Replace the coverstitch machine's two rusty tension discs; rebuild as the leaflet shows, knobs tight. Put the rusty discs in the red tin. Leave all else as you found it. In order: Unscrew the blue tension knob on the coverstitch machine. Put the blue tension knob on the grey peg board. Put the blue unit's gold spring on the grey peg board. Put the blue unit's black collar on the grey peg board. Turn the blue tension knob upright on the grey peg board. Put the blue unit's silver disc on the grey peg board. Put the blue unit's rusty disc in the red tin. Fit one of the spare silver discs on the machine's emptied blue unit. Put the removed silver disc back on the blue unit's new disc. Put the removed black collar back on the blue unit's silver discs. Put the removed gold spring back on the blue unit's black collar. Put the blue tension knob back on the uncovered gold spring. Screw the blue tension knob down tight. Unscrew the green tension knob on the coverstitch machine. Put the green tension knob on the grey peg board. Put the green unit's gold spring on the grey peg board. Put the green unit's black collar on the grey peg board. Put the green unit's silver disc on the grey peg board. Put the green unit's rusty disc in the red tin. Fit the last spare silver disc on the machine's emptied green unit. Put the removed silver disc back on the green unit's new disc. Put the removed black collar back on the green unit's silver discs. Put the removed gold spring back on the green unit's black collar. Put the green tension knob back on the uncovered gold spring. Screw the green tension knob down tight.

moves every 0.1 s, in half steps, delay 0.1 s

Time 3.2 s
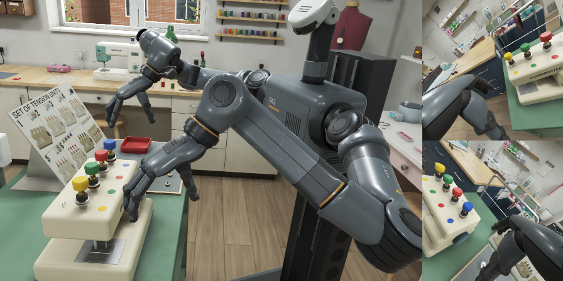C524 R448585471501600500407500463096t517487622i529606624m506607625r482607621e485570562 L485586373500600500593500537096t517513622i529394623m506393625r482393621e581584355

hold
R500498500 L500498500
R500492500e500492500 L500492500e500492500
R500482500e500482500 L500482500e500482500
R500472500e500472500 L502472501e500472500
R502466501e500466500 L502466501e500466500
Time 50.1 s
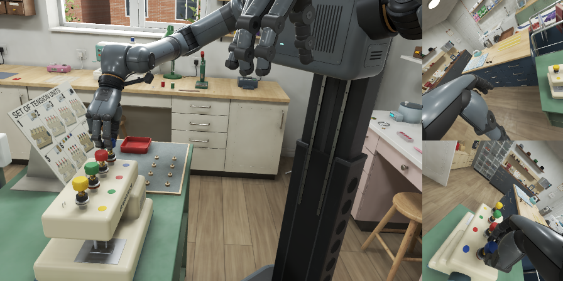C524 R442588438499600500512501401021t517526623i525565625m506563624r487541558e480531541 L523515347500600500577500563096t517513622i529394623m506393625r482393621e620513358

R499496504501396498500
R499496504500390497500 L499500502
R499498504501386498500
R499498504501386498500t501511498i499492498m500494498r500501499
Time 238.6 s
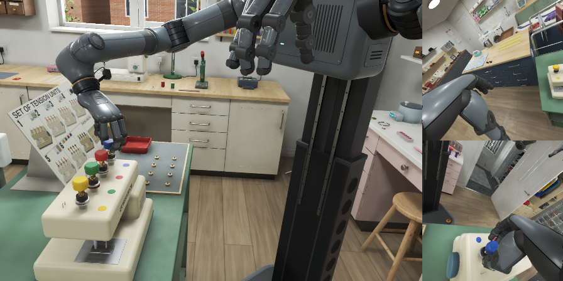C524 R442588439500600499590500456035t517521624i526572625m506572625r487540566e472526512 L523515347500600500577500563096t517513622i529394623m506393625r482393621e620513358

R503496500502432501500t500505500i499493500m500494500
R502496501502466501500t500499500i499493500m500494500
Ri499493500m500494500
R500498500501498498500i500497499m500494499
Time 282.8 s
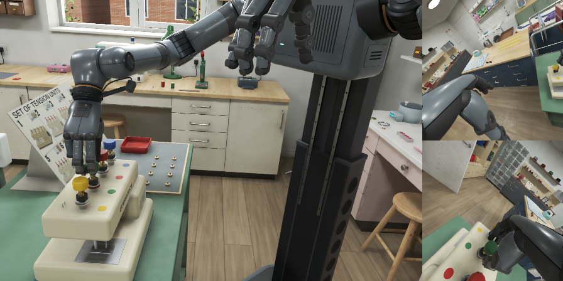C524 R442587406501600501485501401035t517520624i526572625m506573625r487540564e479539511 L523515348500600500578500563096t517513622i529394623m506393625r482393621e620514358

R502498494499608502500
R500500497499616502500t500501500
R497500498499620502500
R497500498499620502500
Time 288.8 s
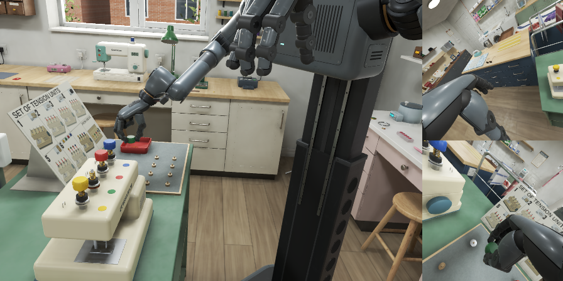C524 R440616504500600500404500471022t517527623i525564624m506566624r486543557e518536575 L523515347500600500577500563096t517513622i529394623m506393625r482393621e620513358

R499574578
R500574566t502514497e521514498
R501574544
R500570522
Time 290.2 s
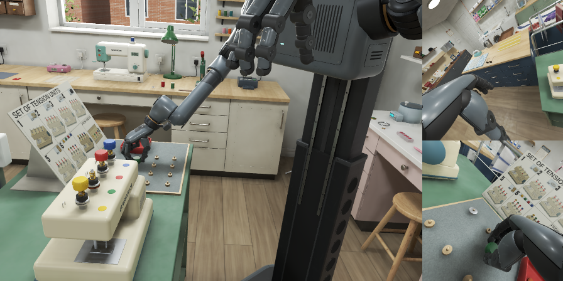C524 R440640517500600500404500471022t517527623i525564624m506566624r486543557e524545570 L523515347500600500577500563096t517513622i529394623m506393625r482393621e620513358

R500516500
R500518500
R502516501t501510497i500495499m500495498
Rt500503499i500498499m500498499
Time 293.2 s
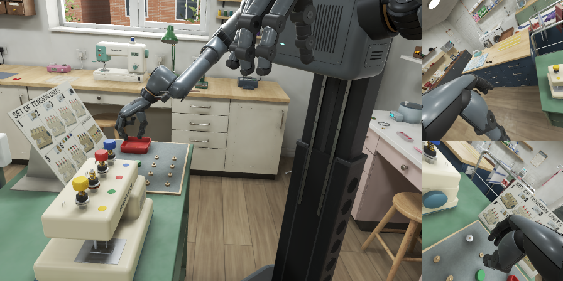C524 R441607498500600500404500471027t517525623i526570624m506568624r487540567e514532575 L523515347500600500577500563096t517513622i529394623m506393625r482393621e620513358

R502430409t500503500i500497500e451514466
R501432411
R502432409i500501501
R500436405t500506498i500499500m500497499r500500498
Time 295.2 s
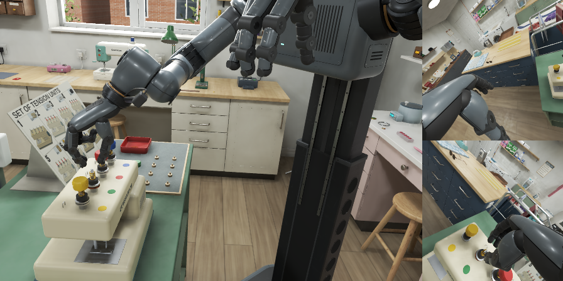C524 R442584405500600500404500471020t517528623i525565624m506565624r487540567e485545502 L523515347500600500577500563096t517513622i529394623m506393625r482393621e620513358

R500500500
R502500497
L501500498
hold
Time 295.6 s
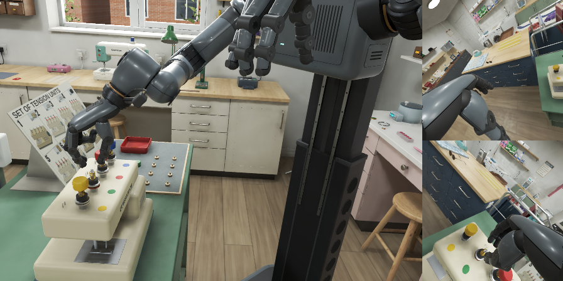C524 R442584405500600500404500471020t517528623i525565624m506565624r487540567e485545502 L523515347500600500578500563096t517513622i529394623m506393625r482393621e620513358

hold
R499508502
R498518499
R500528497
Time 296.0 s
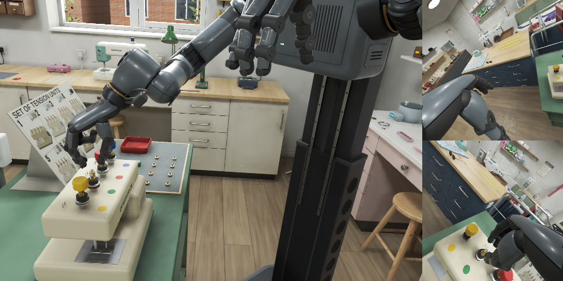C524 R442585405500600500404500471020t517528623i525565624m506565624r487540567e485545501 L523515347500600500577500563096t517513622i529394623m506393625r482393621e620513358

R502532497t500503500i500498500m500498500
R503528500t500502500i500499500m500499500
R500520500t501506499i500498500m500498500r500500498
R499510502t500499500i500500501m500500501r500500499
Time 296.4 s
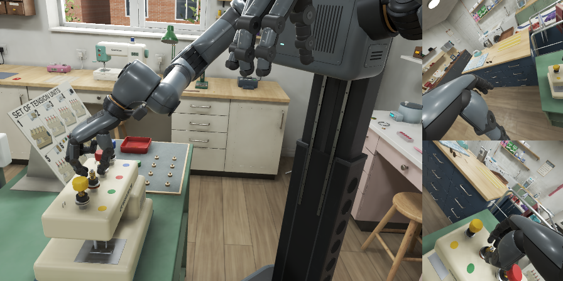C524 R442591405500600500404500471017t517530623i525564624m506564624r487540567e487547501 L523515347500600500577500563096t517513622i529394623m506393625r482393621e620513358

Rt500503500i500499500m500499500
Rt500500501i500498500m500498500r500500501
R500500500t500502500i500497499m500498499
Rt500505499i500496499m500496499r500500498
Rt500504500i500496500m500496500r500500501
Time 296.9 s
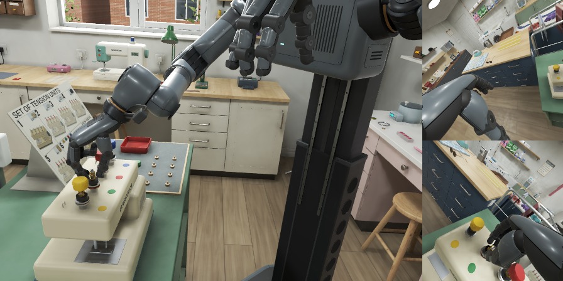C524 R442592405500600500404500471012t517533623i525561624m506562624r487540566e487547501 L523515347500600500577500563096t517513622i529394623m506393625r482393621e620513358

Rr500500501
Rt500498501i500497501m500501501
Ri500495500
Rt500498500i499494500
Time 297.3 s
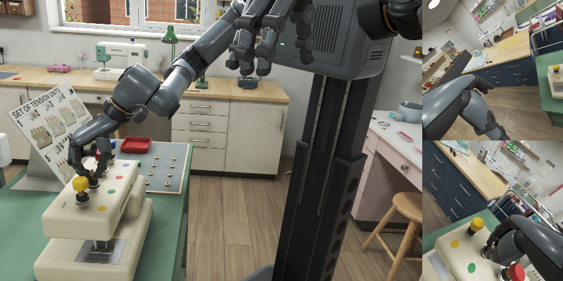C524 R442592405500600500404500471007t517535624i524558625m506560625r487540567e487547501 L523515347500600500577500563096t517513622i529394623m506393625r482393621e620513358

Rt500503499i500498499m500498499
Rt500508498i500498499m500496499r500500498
Rr500500497
Rt500504499
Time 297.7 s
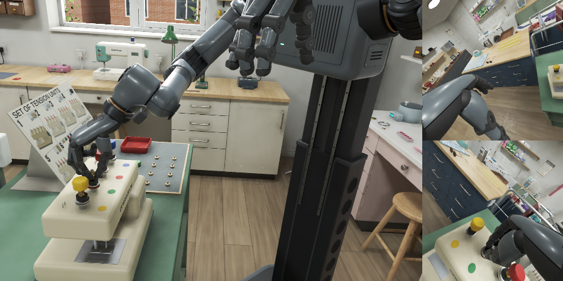C524 R442592405500600500404500471004t517536623i524554624m506559625r487540566e487547501 L523515347500600500577500563096t517513622i529394623m506393625r482393621e620513358

Rr500500497
Rt500503499r500500497
Rt500504499m500496498
Rr500501498
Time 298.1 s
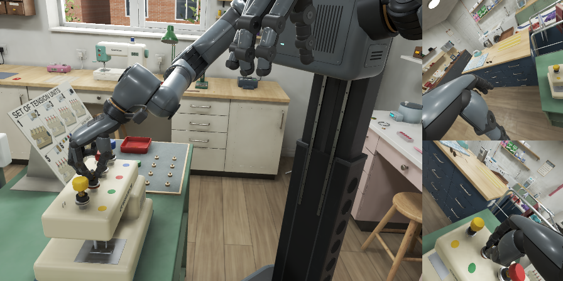C524 R442592405500600500404500471003t517536623i524554624m506559625r487540562e487547501 L523515347500600500577500563096t517513622i529394623m506393625r482393621e620513358

R500498500
R502484501m500497499r500501498e492492501
R502468501t500505499
R500452500
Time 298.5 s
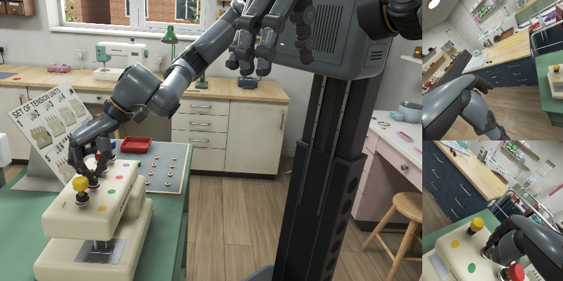C524 R442589405500600500404500471003t517536623i524553624m506559625r487541560e486546502 L523515347500600500577500563096t517513622i529394623m506393625r482393621e620513358

R499444504
R500448532m500496498
R500462563
R498480591i500499499
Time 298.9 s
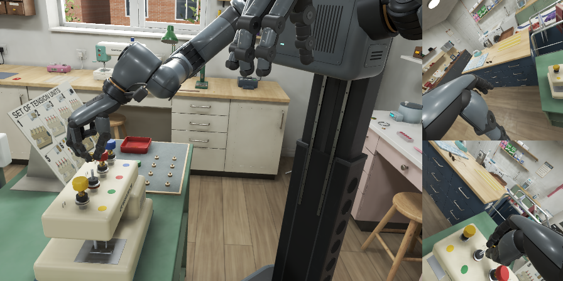C524 R442579409500600499404500471003t517537624i524553624m506559625r487541560e484545507 L523515347500600500577500563096t517513622i529394623m506393625r482393621e620513358

R497494610t500506498i500498499r500500499e502504602
R498502615e508498611
R499502614i500499500r500501499
R500506612
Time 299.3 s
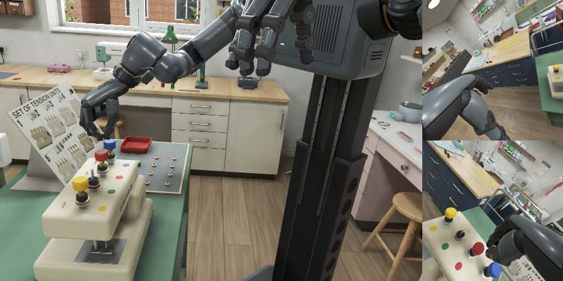C524 R441577435500600499404499471002t517537623i524553624m506559625r487542559e486545530 L523515348500600500578500563096t517513622i529394623m506393625r482393621e620513358

R503512612
R507524609
R509534606
R514548602e549472590
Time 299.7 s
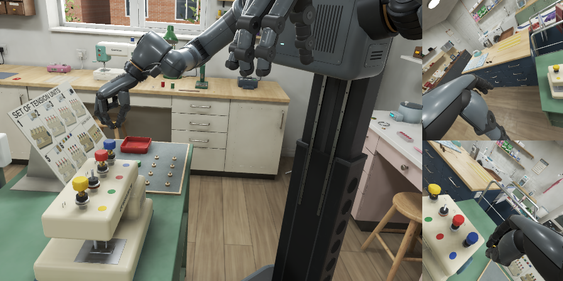C524 R443582458500600499404500471002t517537623i524553624m506559625r487542558e495542553 L523515347500600500578500563096t517513622i529394623m506393625r482393621e620513358

R518560593e552472580
R522572584e554480567
R524578578
R526580574
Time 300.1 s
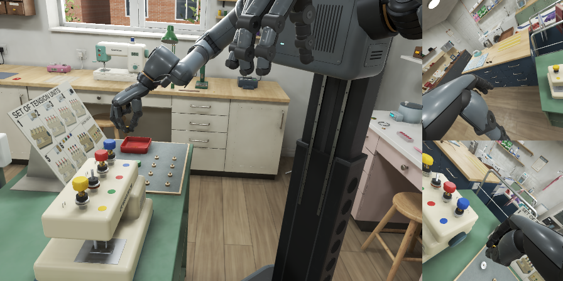C524 R447594475500600499404500471002t517537623i524553624m506559625r487542558e506537568 L523515347500600500578500563096t517513622i529394623m506393625r482393621e620514358

R526580574502500501500
R526584574
R525584573
R524582568e546500518
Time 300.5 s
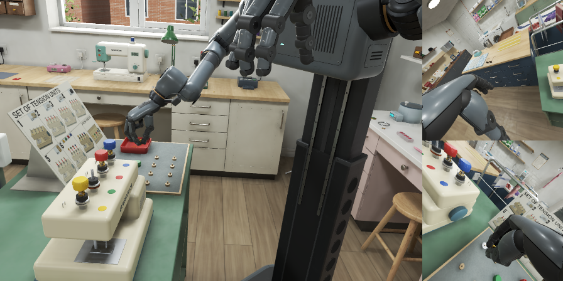C524 R452612491500600500404500471002t517537623i524553624m506559625r487542558e518536575 L523515347500600500577500563096t517513622i529394623m506393625r482393621e620514358

R522580556
R515578537
R508572520
R504558505
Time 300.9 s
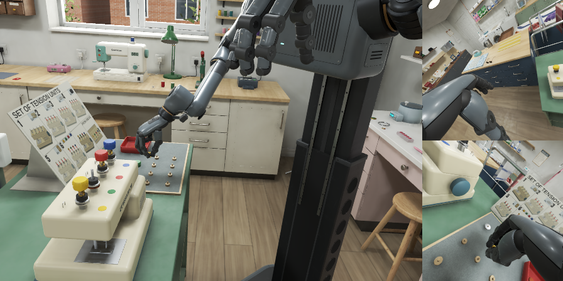C524 R456629501500600500404500471002t517537623i524553624m506559625r487542558e526541574 L523515347500600500578500563096t517513622i529394623m506393625r482393621e620513358

R502542501
R500522500
hold
hold
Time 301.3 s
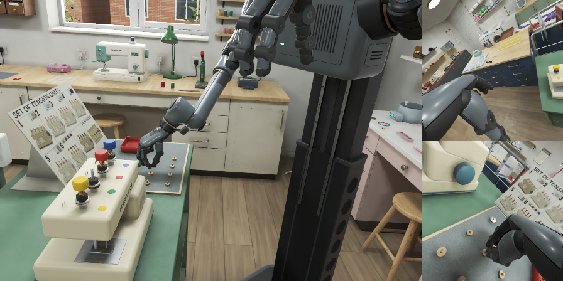C524 R456637502500600500404500471002t517537623i524553624m506559625r487542558e527544571 L523515347500600500577500563096t517513622i529394623m506393625r482393621e620513358

hold
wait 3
R500506500
R499514502
R499516502
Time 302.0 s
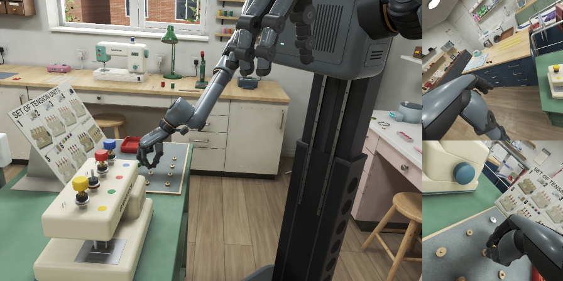C524 R456637502500600500404500471002t517537623i524553624m506559625r487542558e527545571 L523515347500600500577500563096t517513622i529394623m506393625r482393621e620513358

R500514500
R500514500
R502514501t500503499
Rt500501500i500501500m500499500
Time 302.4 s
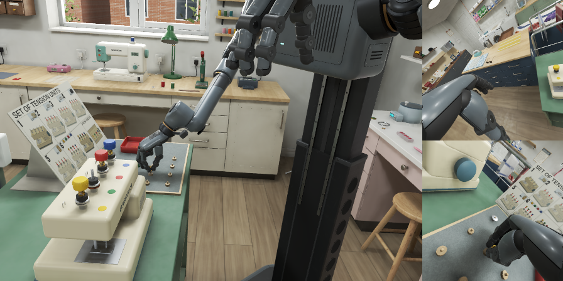C524 R456640502500600500404500471002t517538623i524553624m506560625r487542558e528547569 L523515347500600500577500563096t517513622i529394623m506393625r482393621e620513358

Rt500499500m500501500
Rt500499500i500502500
Rt500498500i500503500m500502500
Rt500497500i500503500m500503500
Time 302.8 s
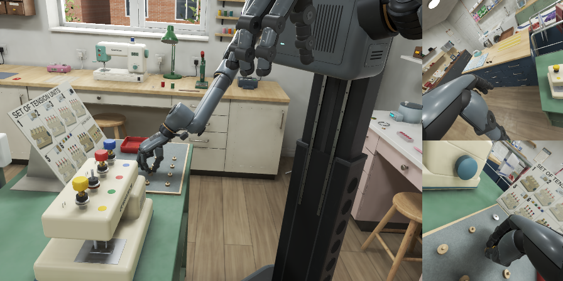C524 R456641502500600500404500471005t517536623i524554624m506561625r487542558e528547569 L523515347500600500577500563096t517513622i529394623m506393625r482393621e620513358

Rt500494500i501508501m500506500r500499501
Rt500493500i501510501r500499504
Rm500502500r500499505
Rr500499505
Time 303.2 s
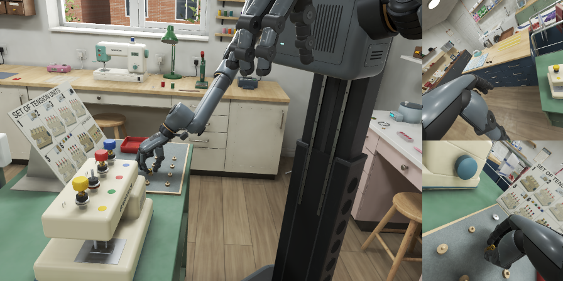C524 R456641502500600500404500471018t517530623i525563625m506566625r487541561e528547569 L523515347500600500577500563096t517513622i529394623m506393625r482393621e620513358

Rr500499504
Rr500499503
hold
Rr500500501
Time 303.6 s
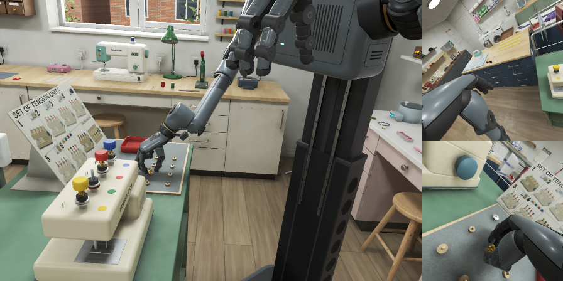C524 R456641502500600500404500471021t517528623i525566625m506566625r487540566e528547569 L523515347500600500577500563096t517513622i529394623m506393625r482393621e620513358

Rr500500501
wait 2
R500484500e488486511
R500464500e485474519
R500440500e486464527
R500422497
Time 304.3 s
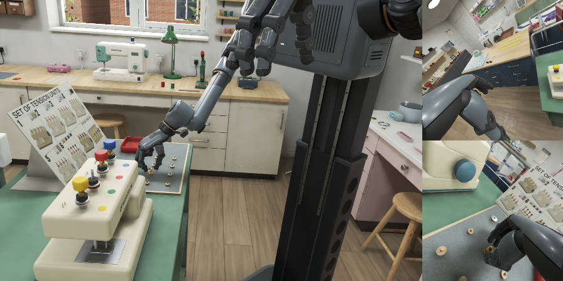C524 R456636502500600500404500471021t517528623i525566625m506566625r487540567e526542573 L523515347500600500577500563096t517513622i529394623m506393625r482393621e620513358

R494406484
R487400466t500497500i500503500m500503500
R480408445t500496500i500504500m500504500
R474418428e442492482
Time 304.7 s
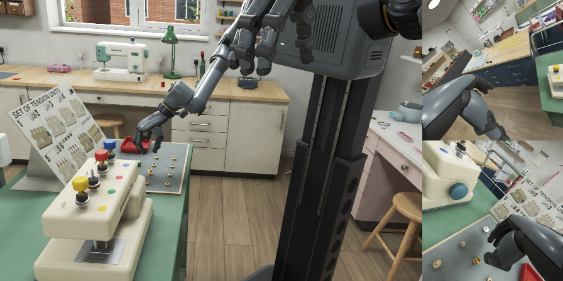C524 R454616497500600499404500471024t517527623i525567625m506567625r487540567e520535576 L523515347500600500577500563096t517513622i529394623m506393625r482393621e620513358

R472420422e436498473
R473420423
R473420423
R474420421
